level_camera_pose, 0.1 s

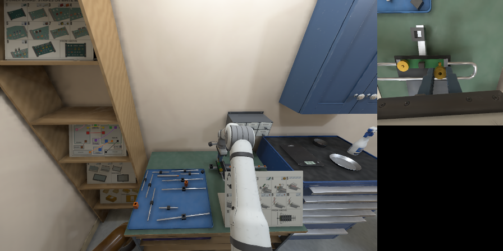R 241 718 709, 0 100 0, -10 0 100, 22. Base. Camera 1619, 0 51 86, 100 0 0
R560679427500600500490500600022 B500500500

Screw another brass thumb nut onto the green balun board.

R560680427500600500488500599000
